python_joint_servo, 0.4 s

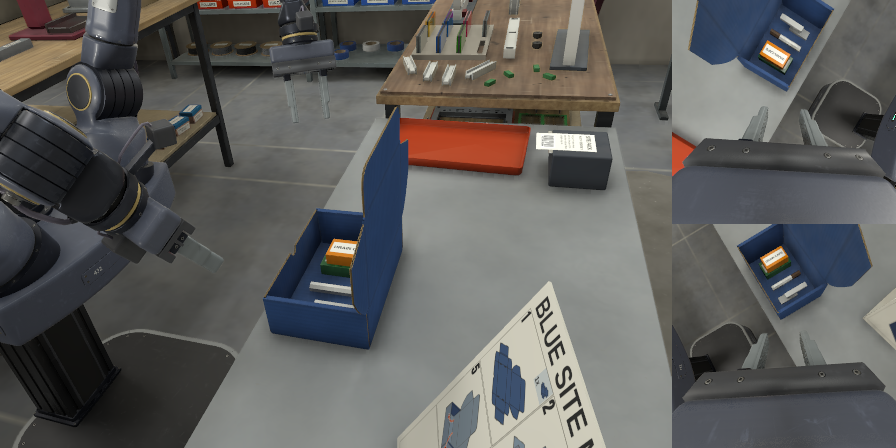R joints -11 17 -20 105 23 48 -87, 474 -176 225, 23 49 -84, 90 -44 -1, 44. L joints -11 18 -22 99 13 56 -82, 477 225 232, 17 -38 -91, -90 -43 1, 45. Torso joints 432. Base. Camera 833 -617 618, -30 77 -57, 95 30 -9
right.servo_j([-0.196, 0.302, -0.341, 1.835, 0.405, 0.843, -1.518])
right.gripper.move(0.044)
left.servo_j([-0.184, 0.309, -0.381, 1.724, 0.233, 0.973, -1.438])
left.gripper.move(0.045)
torso.move(0.432)
base.move(0.000, 0.000, 0.000)

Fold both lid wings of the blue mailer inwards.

right.servo_j([-0.105, 0.596, -0.264, 1.372, 0.415, 1.127, -1.630])
left.servo_j([-0.090, 0.597, -0.294, 1.281, 0.272, 1.215, -1.593])
